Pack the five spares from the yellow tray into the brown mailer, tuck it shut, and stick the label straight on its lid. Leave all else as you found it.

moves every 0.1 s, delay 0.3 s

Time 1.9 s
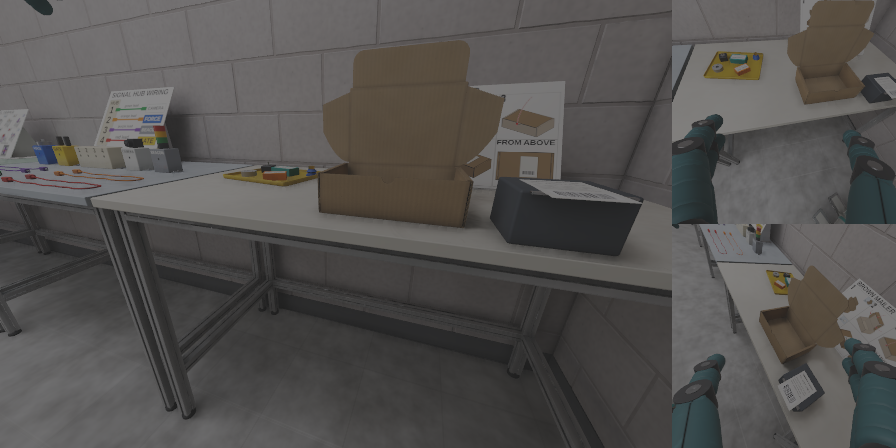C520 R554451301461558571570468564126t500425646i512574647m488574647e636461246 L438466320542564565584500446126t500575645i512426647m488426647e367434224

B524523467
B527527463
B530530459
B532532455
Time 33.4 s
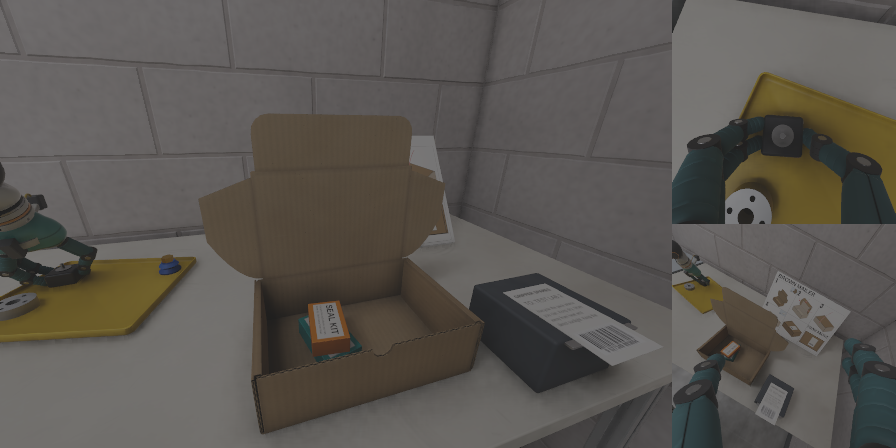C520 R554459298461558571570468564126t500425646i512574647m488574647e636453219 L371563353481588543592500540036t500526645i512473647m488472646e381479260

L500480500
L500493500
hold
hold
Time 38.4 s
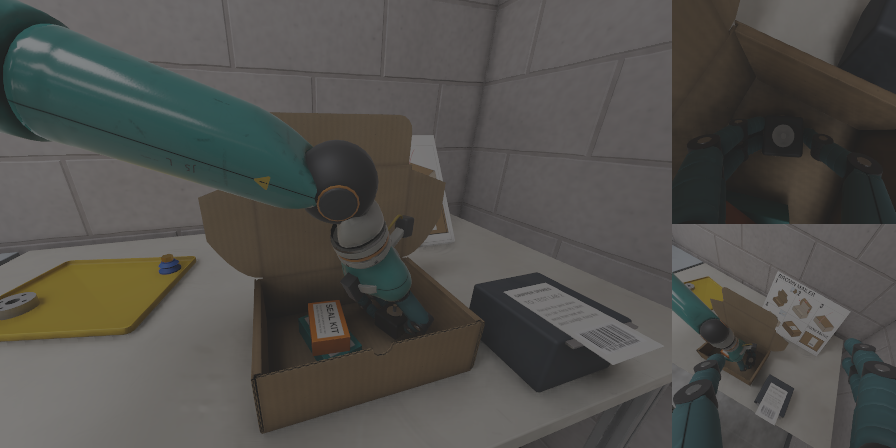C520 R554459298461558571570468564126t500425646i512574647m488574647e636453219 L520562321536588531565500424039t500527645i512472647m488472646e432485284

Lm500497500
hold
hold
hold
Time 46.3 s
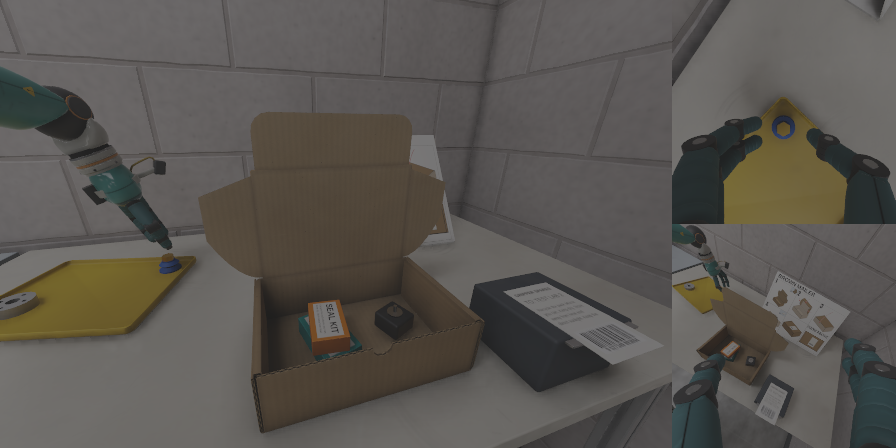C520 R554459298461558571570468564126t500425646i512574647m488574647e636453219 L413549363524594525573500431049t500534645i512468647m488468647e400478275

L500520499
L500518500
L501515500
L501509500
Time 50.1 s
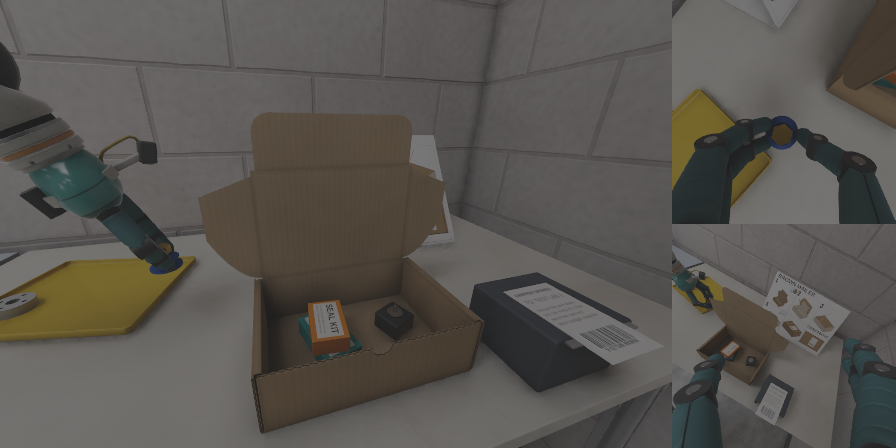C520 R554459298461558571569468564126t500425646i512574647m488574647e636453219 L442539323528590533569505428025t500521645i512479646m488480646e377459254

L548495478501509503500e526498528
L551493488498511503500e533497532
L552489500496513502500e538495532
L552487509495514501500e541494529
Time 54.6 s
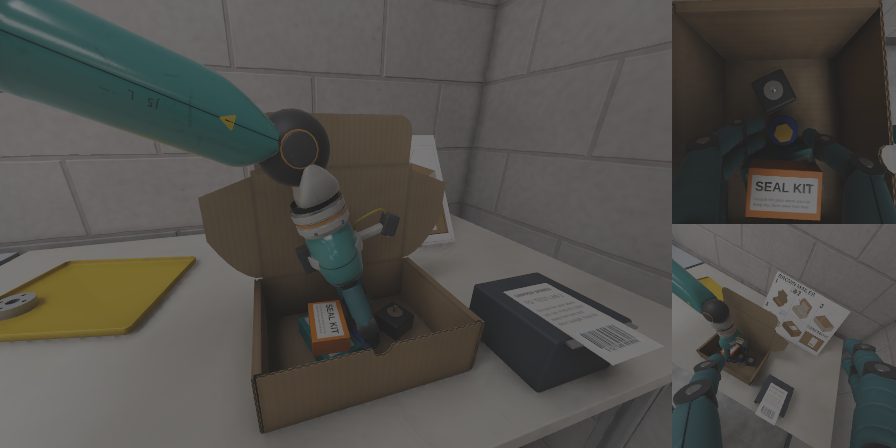C520 R554459298461558571570468564126t500425646i512574647m488574647e636453219 L509557316534594506519500402040t500529645i512472646m488472647e425476284

L466470482505496503500
L458484478506495504500
L455498475506494504500
L455508475506494504500e466490481
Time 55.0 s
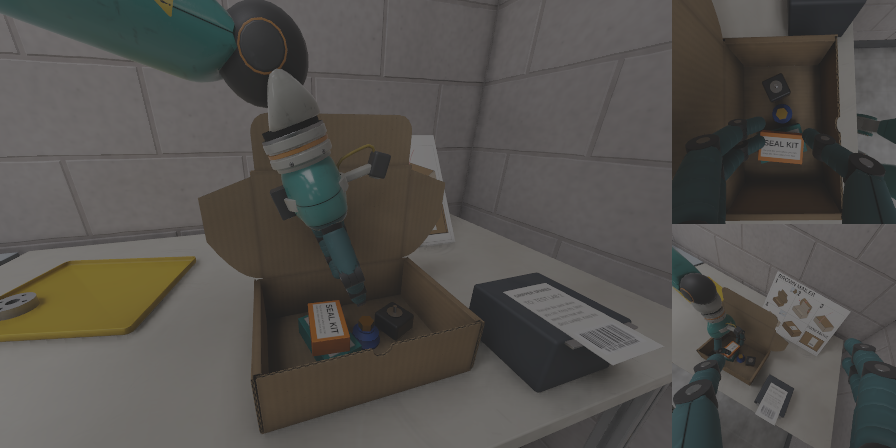C520 R554459298461558571569468564126t500425646i512574647m488574647e636453219 L502539312532594511522504402040t500529645i512472646m488472647e416463282

L454515477506495504500
L454517479506495504500
L453517482505495504500
L451515487503495503500
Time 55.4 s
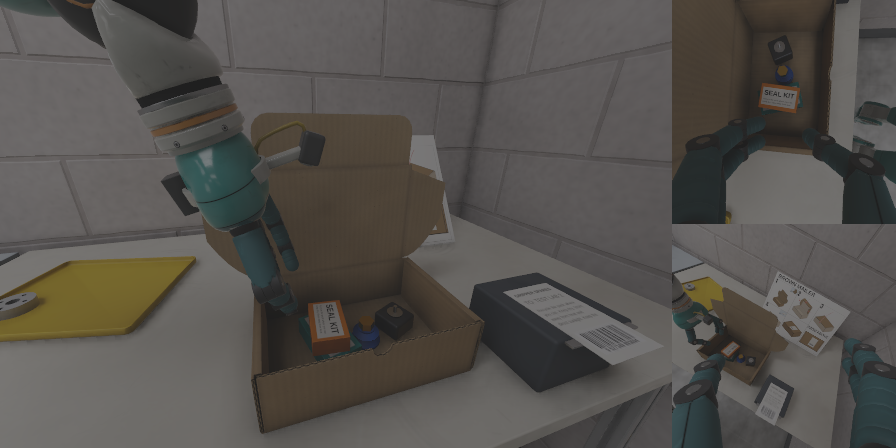C520 R554459298461558571569468564126t500425646i512574647m488574647e636453219 L483537303525594523529515406040t500529645i512472646m488472647e401455274

L449513494502495502500e467501468
L449511500500496501500e469497465
L450507509498497500500e474494466
L450503518496497499500e479492470
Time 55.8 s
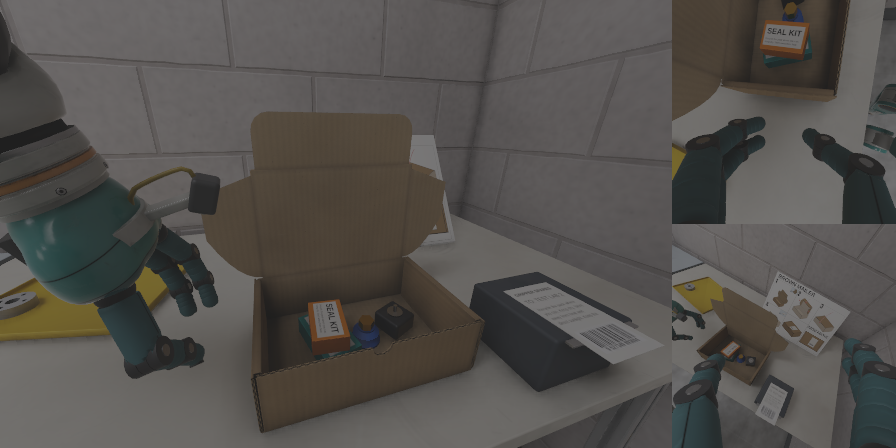C520 R554459298461558571569468564126t500425646i512574647m488574647e636453219 L463543296519593532535524410040t500529645i512472646m488472647e386458263

L452499526494498497500e487492478
L455496530493498496500
L454494530494497497500
L453495527494496499500
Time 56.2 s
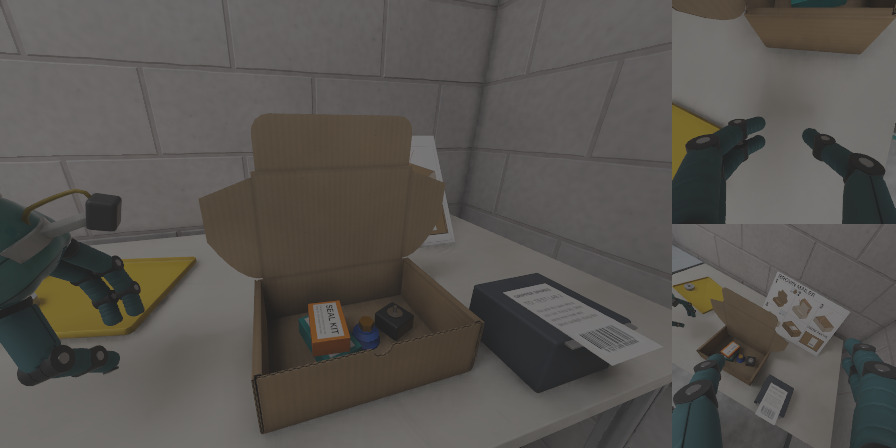C520 R554459298461558572569468564126t500425646i512574647m488574647e636453219 L441547299517594531540522411040t500529645i512472646m488472647e374456249

L452496524494495500500
L451497521494494500500
L450497519494492501500
L449497517495491502500e502502505
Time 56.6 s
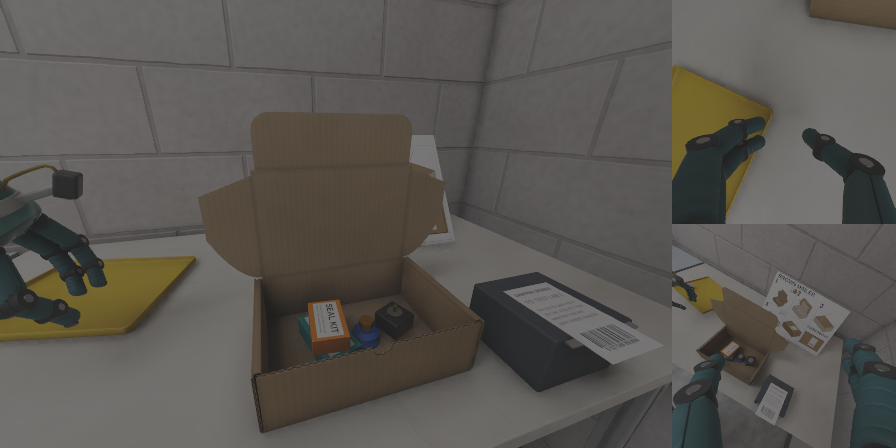C520 R554459298461558571570468564126t500425646i512574647m488574647e636452219 L421545311520595522545511411040t500529645i512472646m488472647e371454244

L450497516495491503500e504502507
L449498515495491503500e504506508
L449498513496491503500e504508510
L451500511496491503500e506508512
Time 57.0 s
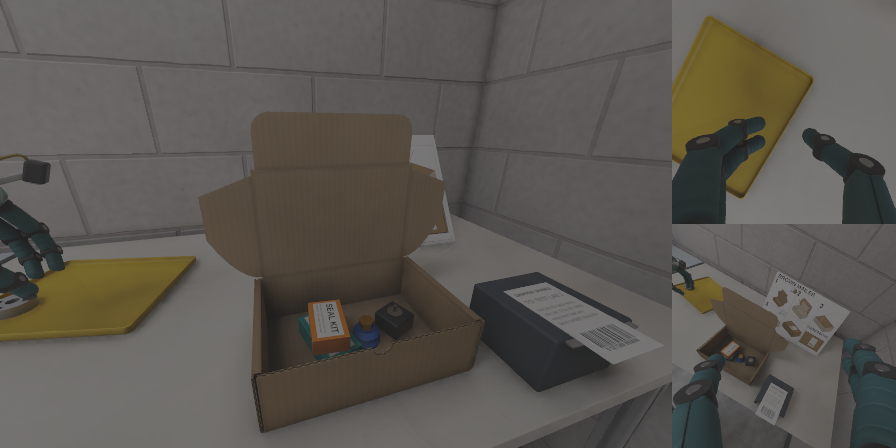C520 R554459298461558572569468564126t500425646i512574647m488574647e636452219 L399543320518597516554504416040t500529645i512472646m488472647e371456245

L458497510497491503500
L467498508497493503500
L477500505498495503500
L486499504499497502500
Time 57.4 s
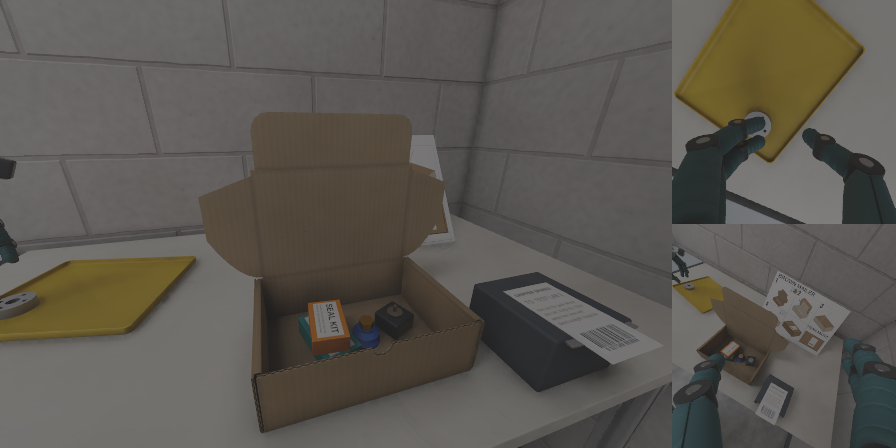C520 R554459298461558571570468564126t500425646i512574647m488574647e636452219 L378543325513599511565500424040t500529645i512472646m488472647e373459249

L493499502
hold
hold
hold
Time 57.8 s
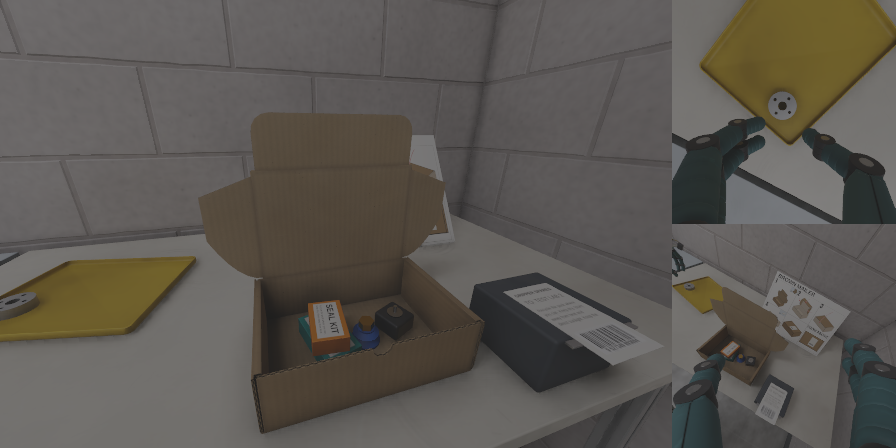C520 R554459298461558571570468564126t500425646i512574647m488574647e636452219 L367542328509599509571500429040t500529645i512472646m488472647e376462253

L503509503t500509500i500491500m500491500
L507519506t500512500i500488500m500488500
L510529508
L509532509m500494500
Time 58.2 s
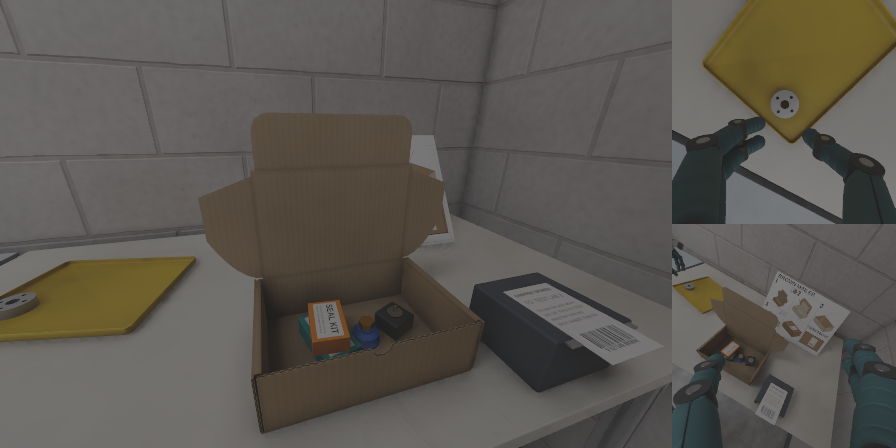C520 R554459298461558571570468564126t500425646i512574647m488574647e636452219 L367542328509599509571500430041t500529645i512472646m488472647e376462253

L506531506
L503527502
L501521500
L500516500
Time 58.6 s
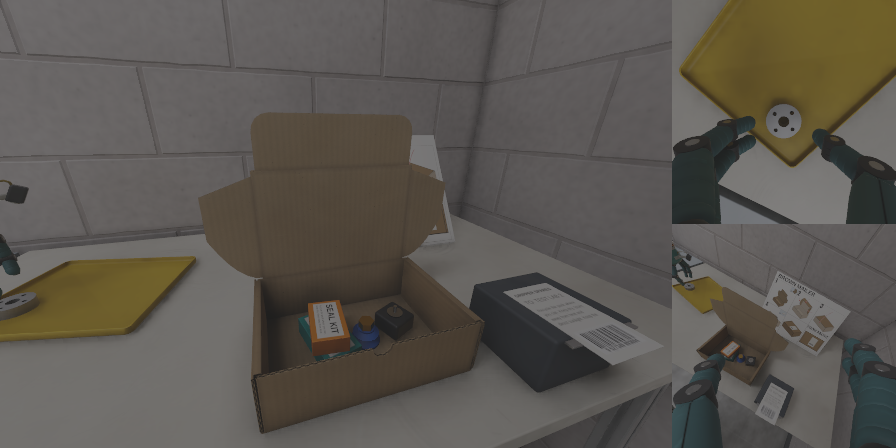C520 R554459298461558571570468564126t500425646i512574647m488574647e636452219 L370555331509599508571499430063t500540645i512461646m488461647e379469258

L500508500
L500503500
hold
hold
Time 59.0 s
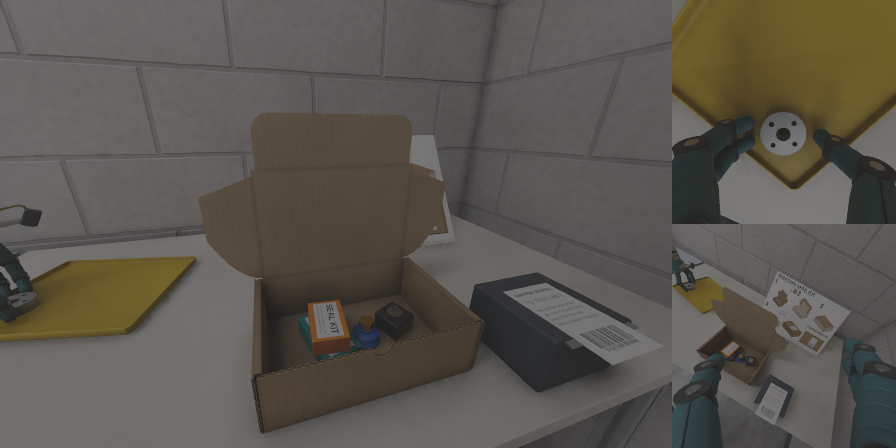C520 R554459298461558571570468564126t500425646i512574647m488574647e636452219 L371563332509599508571500430064t500541645i512460646m488460647e381475260

Lt500496500i500504500m500504500
L500500500t500488500i500512500m500512500
hold
Lt500489500i500511500m500512500
Lt500498500i500501500m500502500
Lt500491497i500506498m500506498
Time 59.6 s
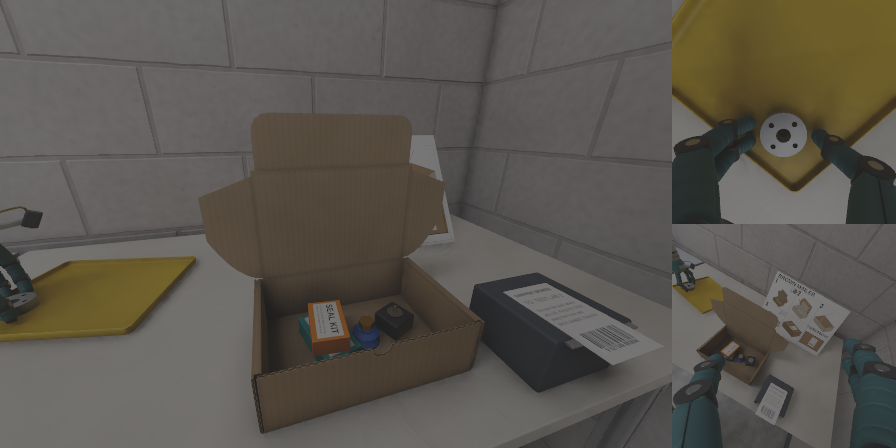C520 R554459298461558571570468564126t500425646i512574647m488574647e636452219 L371563332509599509571500430057t500537645i512463646m488463647e381475260

Lt500483494i500513496m500512496
Lt500480494i500516496m500515496
L500498500t500479494i500518496m500517496
L500489500
L500478500
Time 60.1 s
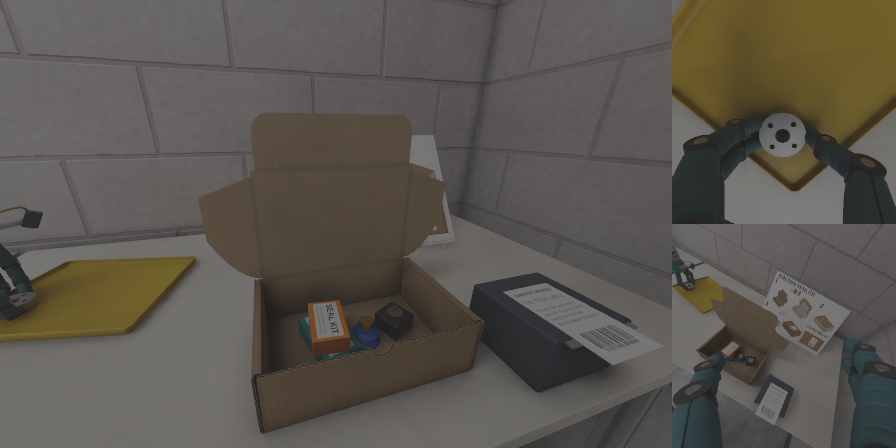C520 R554459298461558571570468564126t500425646i512574647m488574647e636452219 L371563332509599509571500430043t500530645i512470646m488470646e381475260

L500471500
L500471500
L500481501
L500493501
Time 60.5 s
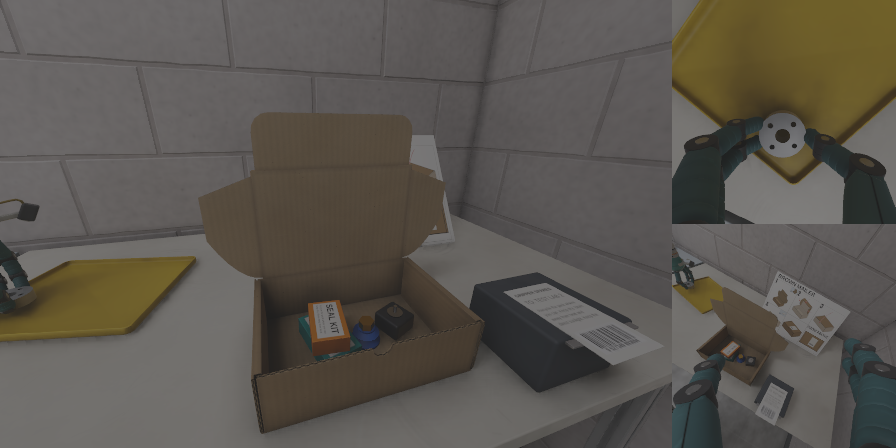C520 R554459298461558571570468564126t500425646i512574647m488574647e636452219 L371559332509599509571500430042t500529645i512471646m488470646e380472259

Le501496501
L500500500
hold
L501497499
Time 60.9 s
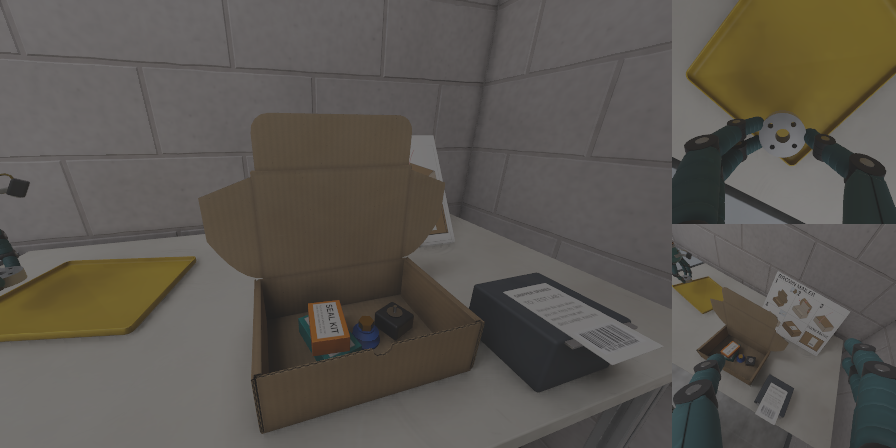C520 R554459298461558571570468564126t500425646i512574647m488574647e636452219 L371551332509599509571500430042t500529645i512471646m488471646e379468258

L509493497
L520488494
L533488491500499500500
L544492488500499499500
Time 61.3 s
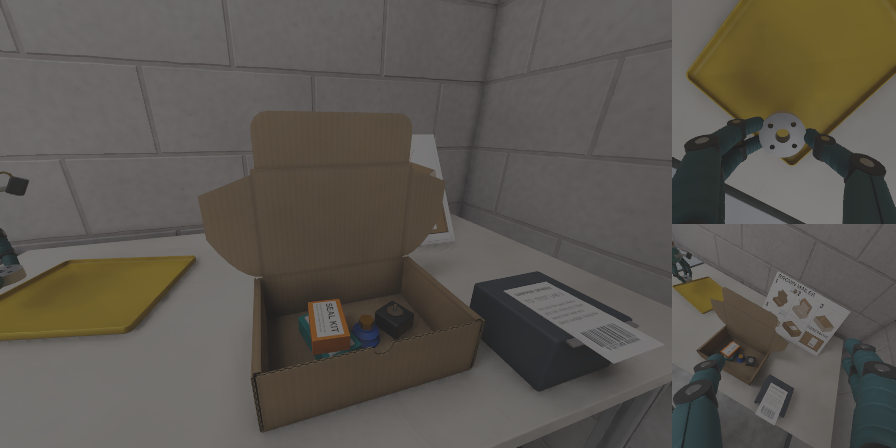C520 R554458298461558571570468564126t500425646i512574647m488574647e636452219 L371550332509599509571500430042t500529645i512471646m488471646e379466258

L550496486
L551498485
L551499484e503487499
L551498482500499499500e504487501
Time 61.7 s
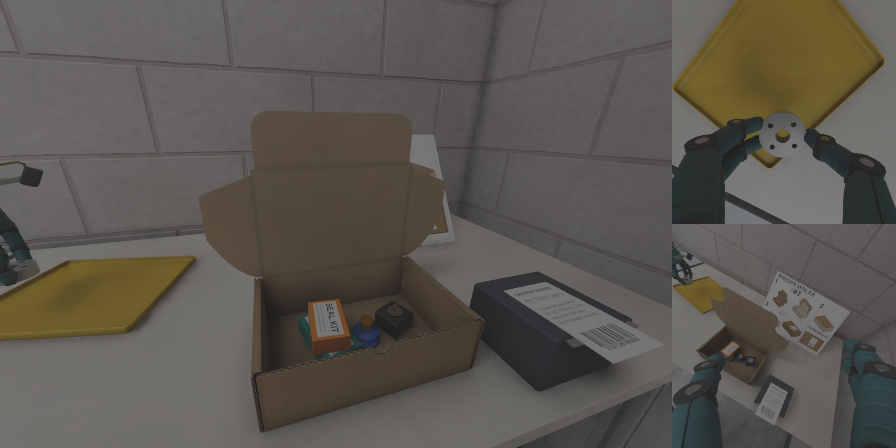C520 R554458298461558571570468564126t500425646i512574647m488574647e636452219 L384546328509599509572500430042t500529645i512471646m488471646e376460254

L551495481e504488501
L549495479499499499500e505491503
Re500502502 L548491479500499499500e506489503
L548492477
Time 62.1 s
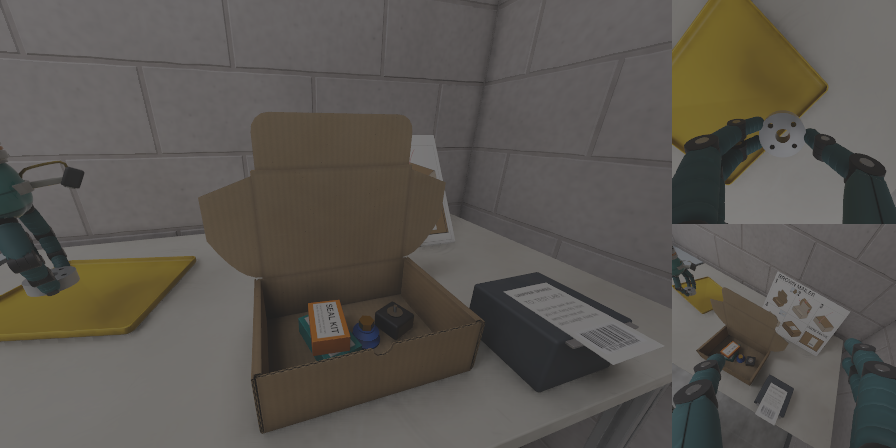C520 R554458298461558572570467564126t500425646i512574647m488574647e636452219 L406545321509599509572500431042t500529645i512471646m488471646e377454253

L548491476500499500500
L547488477500498500500
L548488481
L550488486499498499500e524489520
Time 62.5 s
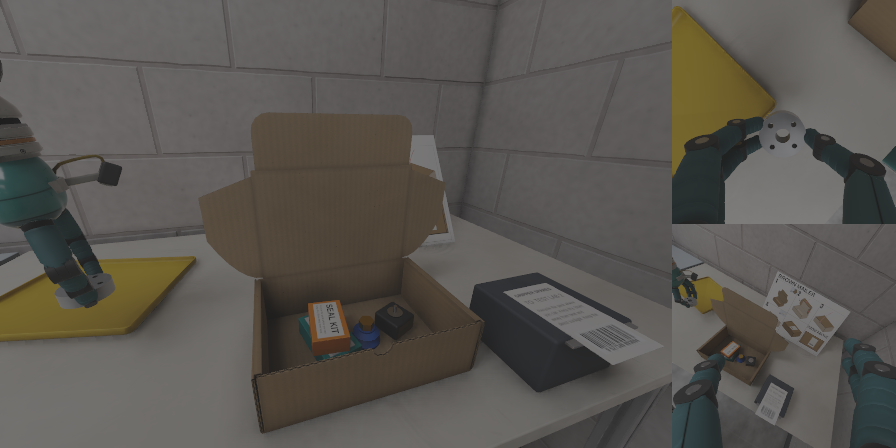C520 R554459298461558571569468564126t500425646i512574647m488574647e636453219 L427543311509599509573500431042t500529645i512471646m488471646e380450254

L552488492
L552488498500499500500
L551488505500499500500
L551488510500498500500
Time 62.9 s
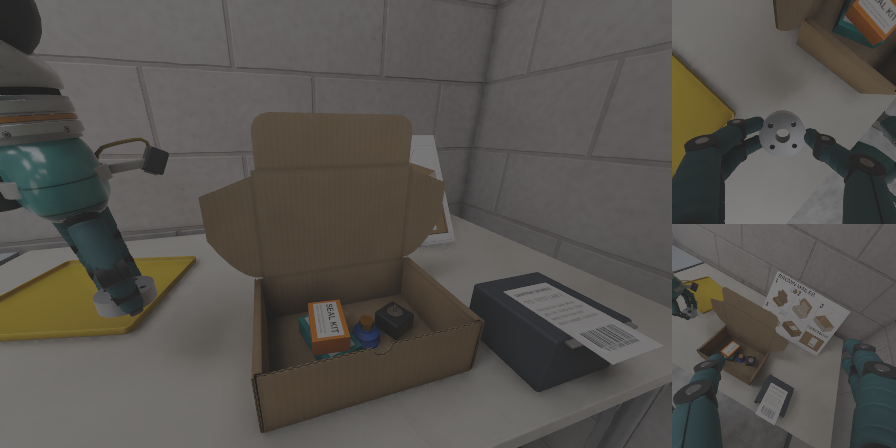C520 R554459298461558571570468564126t500425646i512574647m488574647e636453219 L447537303509599510575500433042t500529645i512471646m488471646e387446260

L551491513e545496524
L550495516500499500500
L548506516500499500500
L544517515500499500500
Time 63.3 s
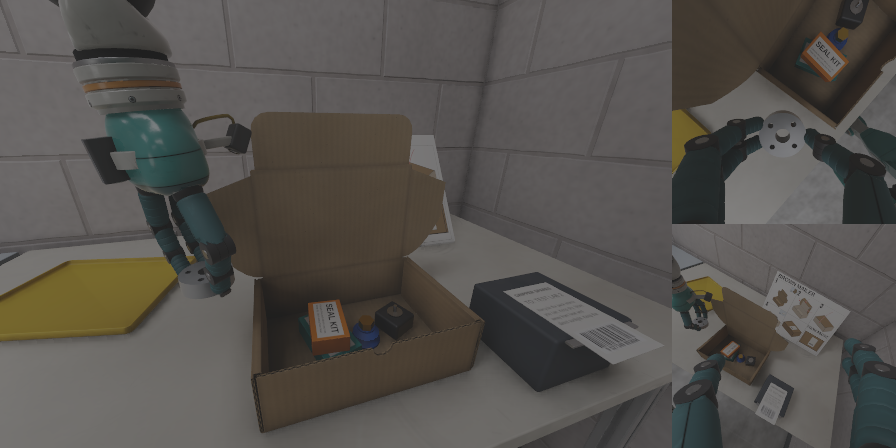C520 R554459298461558571570468564126t500425646i512574647m488574647e636453219 L470532304508599510576500435042t500529645i512471646m488471646e402444271

L533530511
L522537507
L511536504
L504528502e511514504
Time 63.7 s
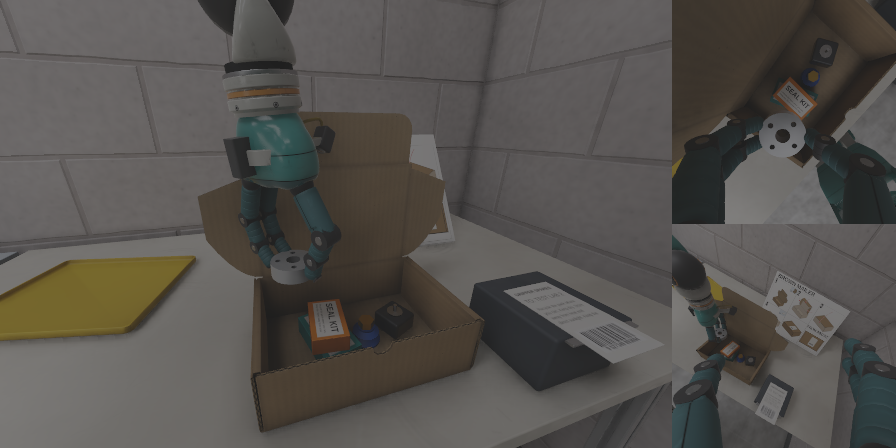C520 R554458298461558571570468564126t500425646i512574647m488574647e636453219 L490534310508599509577500436042t500529645i512471646m488471646e422446280

L501517501e506507501
L500509500
L499505499500499500500
hold
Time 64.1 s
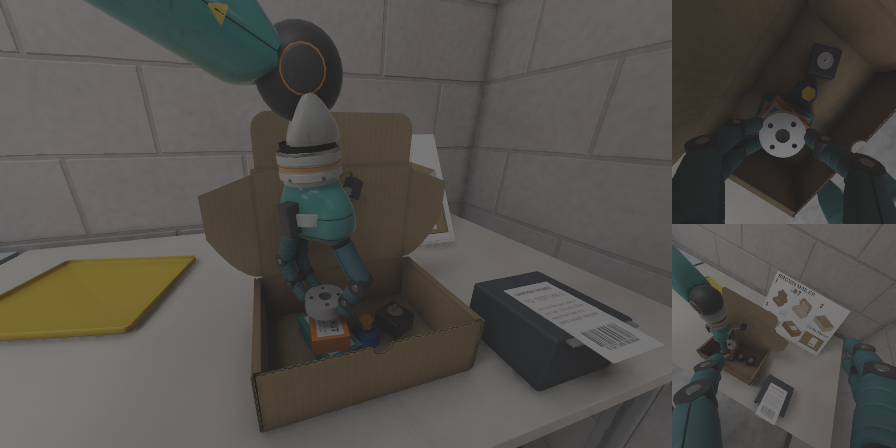C520 R554459298461558571570468564126t500425646i512574647m488574647e636453219 L497549312508599509577500436042t500529645i512471646m488471646e430456284

hold
hold
Lt500489497i500509498m500508498
Lt500501500i500501500m500501500
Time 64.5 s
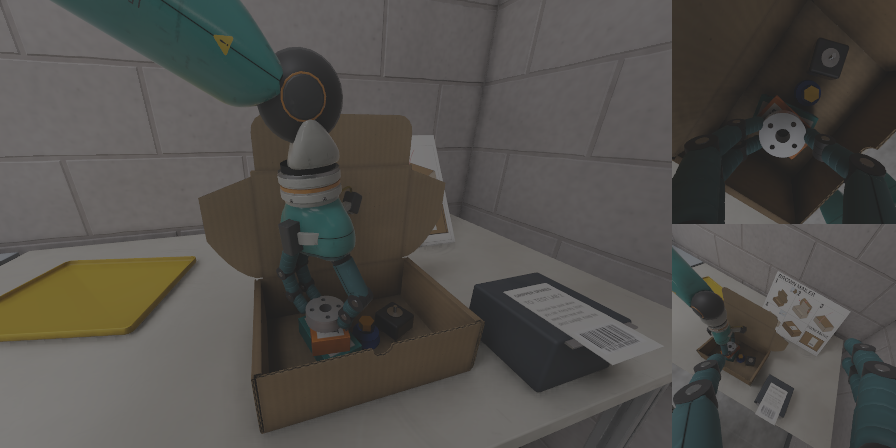C520 R554459298461558571570468564126t500425646i512574647m488574647e636453219 L497552312508599509578500437042t500529645i512471646m488471646e431458284

Lt500501500i500499500m500498500
Lt500502500i500497500m500497500
Lt500503500i500496500m500496500
Lt500505500i500494500m500495500
Lt500505500
Li500497500
hold
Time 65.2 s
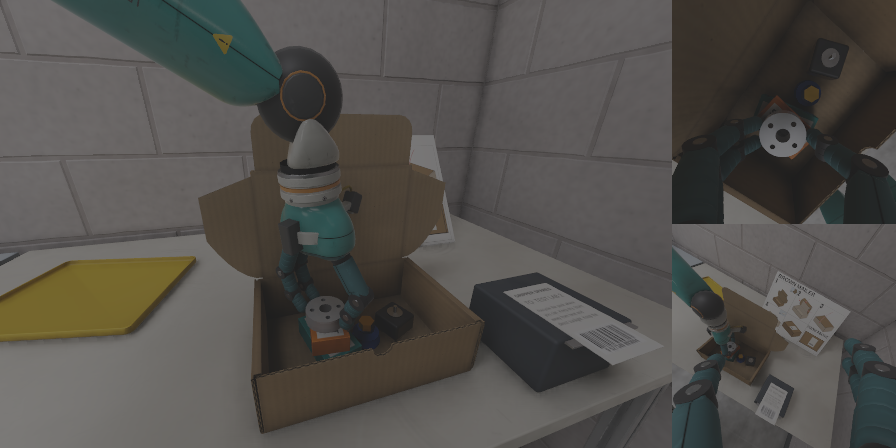C520 R554459298461558571570468564126t500425646i512574647m488574647e636453219 L497552312508599509578500437048t500532645i512468647m488468646e431457284

hold
L500493500
L500482500
L501468499
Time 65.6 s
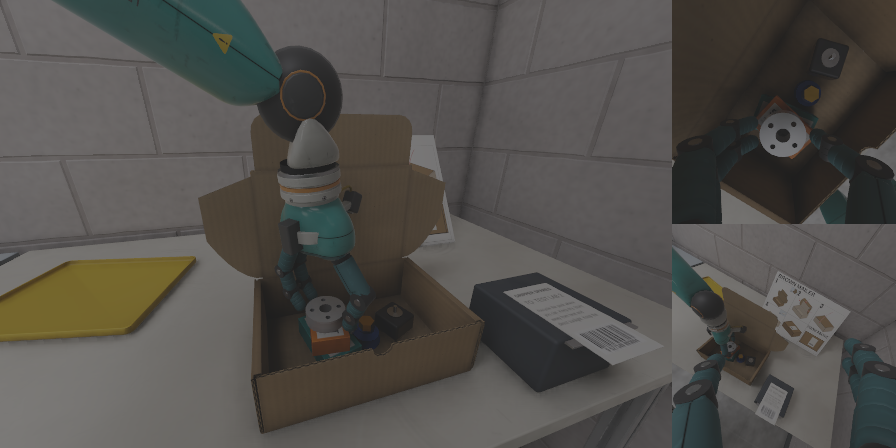C520 R554459298461558571570468564126t500425646i512574647m488574647e636453219 L497552312508599509578500437056t500537645i512464646m488464646e431457284

L502457496
L503452491
L505452484
L506458481
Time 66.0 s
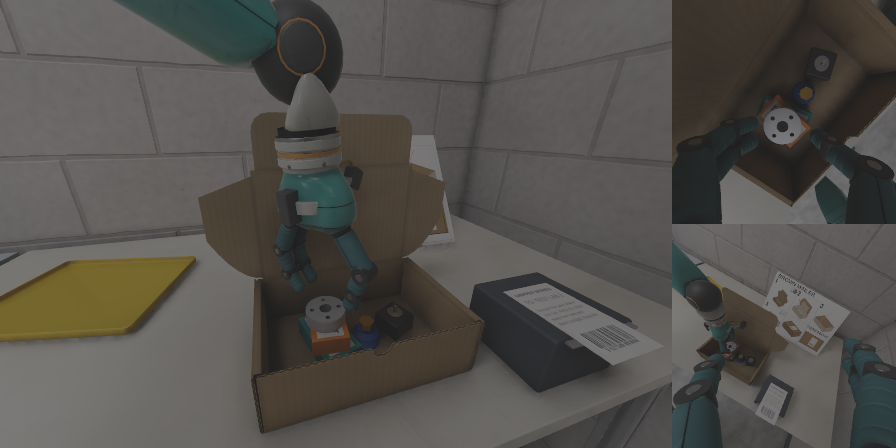C520 R554459298461558571570468564126t500425646i512574647m488574647e636453219 L497542312508599510578500437056t500537645i512464646m488464646e430453283

L505465482e499476491
L504477487
L502490494
hold
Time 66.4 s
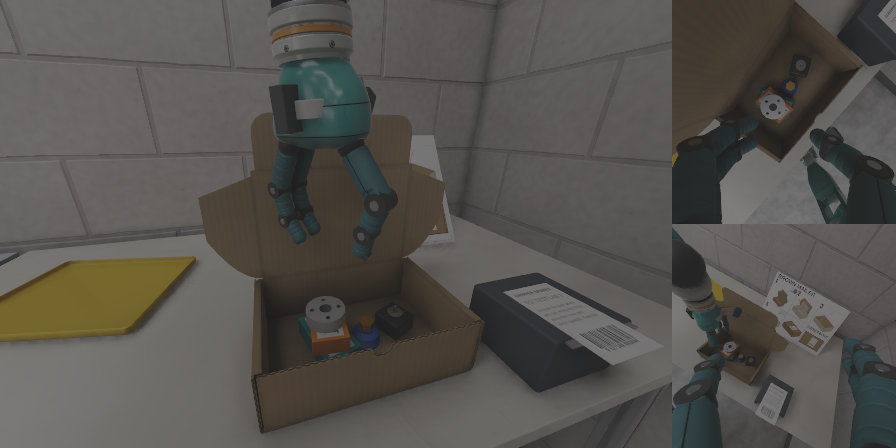C520 R554459298461558571570468564126t500425646i512574647m488574647e636453219 L499522305508599510577500437056t500537645i512464646m488464646e427441279

hold
hold
hold
B499498502
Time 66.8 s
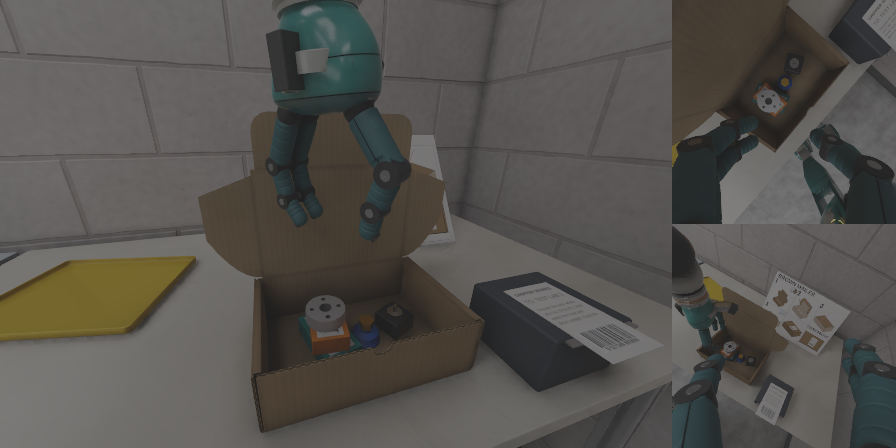C520 R554459298461558571570468564126t500425646i512574647m488574647e636453219 L499518303508599509577500437056t500537645i512464646m488464646e427437277

B496493509
B492486518
B489479528
L502499499 B486472535
B484468540
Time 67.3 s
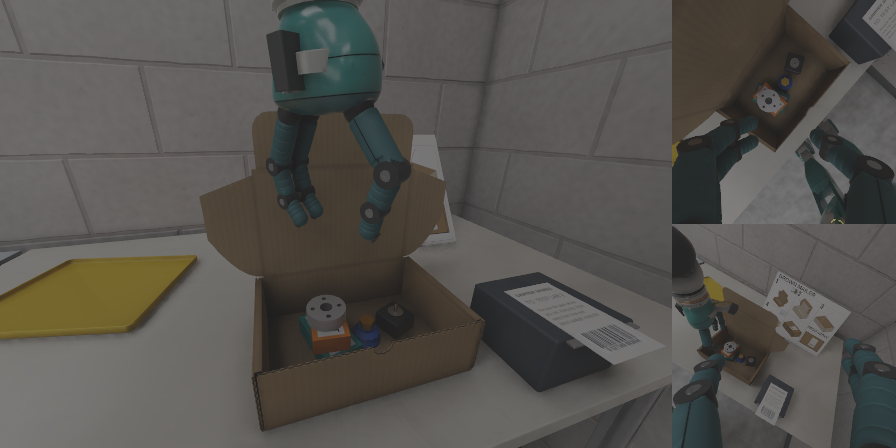C520 R554459298461558571569468564126t500425646i512574647m488574647e636453219 L499518303508599509577500437056t500537645i512464646m488464646e427437277

B483466542
B483467543
B484469540
B485473535
